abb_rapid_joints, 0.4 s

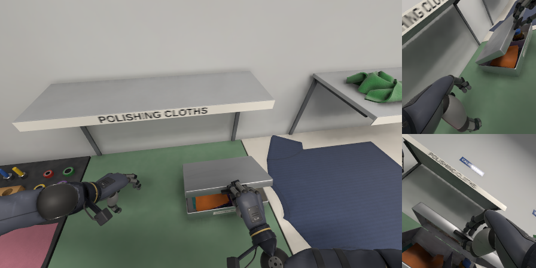R joints 32 51 -96 120 -72 -69 112, 437 -106 172, 80 24 -55, 53 16 83, 15, tips 15 31 125, 23 61 126, 6 61 125, -10 41 64, -21 40 58. L joints 67 79 -99 133 29 -39 55, 414 242 173, 8 -4 -100, -90 43 -9, 70, tips 15 -4 124, 24 -90 125, 6 -89 125, -10 -41 66, -21 -39 60. Torso joints 804. Head 0 43. Camera 133 0 721, 73 0 -68, 0 -100 0
T_ROB_R: MoveAbsJ [32.1,50.6,-95.7,120.4,-72.2,-69.3,112.4], vmax, fine, tool0;
T_ROB_R: g_MoveTo 15.2;
T_ROB_R: Set_thumb [15.2,30.8,124.7];
T_ROB_R: Set_index [23.4,60.8,125.5];
T_ROB_R: Set_middle [6.1,61.3,125.3];
T_ROB_R: Set_ring [-10.0,40.9,63.8];
T_ROB_R: Set_little [-21.4,39.8,57.7];
T_ROB_L: MoveAbsJ [67.4,79.1,-99.3,132.6,29.2,-38.7,54.8], vmax, fine, tool0;
T_ROB_L: g_MoveTo 70.1;
T_ROB_L: Set_thumb [15.2,-4.3,124.1];
T_ROB_L: Set_index [23.9,-89.5,125.4];
T_ROB_L: Set_middle [6.4,-89.4,125.4];
T_ROB_L: Set_ring [-9.6,-40.6,65.5];
T_ROB_L: Set_little [-21.3,-39.2,59.8];
Set_torso [804.1];
Set_head [0.0,43.0];

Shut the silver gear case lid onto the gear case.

T_ROB_R: MoveAbsJ [30.4,49.7,-96.4,117.8,-76.3,-70.7,115.0], vmax, fine, tool0;
T_ROB_R: g_MoveTo 14.8;
T_ROB_R: Set_thumb [15.3,31.9,124.5];
T_ROB_R: Set_index [23.4,60.9,125.5];
T_ROB_R: Set_middle [6.1,61.5,125.3];
T_ROB_R: Set_ring [-9.9,39.9,65.7];
T_ROB_R: Set_little [-21.5,38.8,59.7];
T_ROB_L: g_MoveTo 70.3;
T_ROB_L: Set_thumb [15.5,-3.8,124.5];
T_ROB_L: Set_middle [6.1,-90.0,125.0];
T_ROB_L: Set_little [-21.1,-39.2,59.4];
